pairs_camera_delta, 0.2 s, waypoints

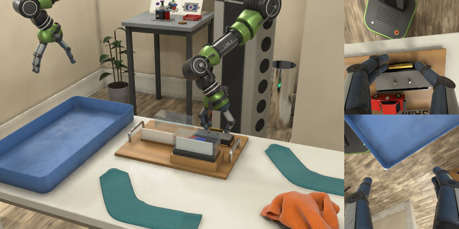R -438 -189 1563, 2 90 43, -77 28 -57, 126, tips 0 -75 146, 12 74 147, -12 74 147. L 158 46 1465, 10 80 59, 83 26 -50, 56, tips 0 37 145, 12 -35 146, -12 -37 147. Base. Camera 705, -2 -91 -42

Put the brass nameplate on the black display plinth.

R: position x=+0 y=+0 z=+0 | L: position x=-1 y=-8 z=-4 grip=+19 thumb thumb_x=+0 thumb_y=+15 thumb_z=+0 index index_x=+0 index_y=-13 index_z=+1 middle middle_x=+0 middle_y=-11 middle_z=+0 | base forward=+0 left=+0 turn_left=+0.0
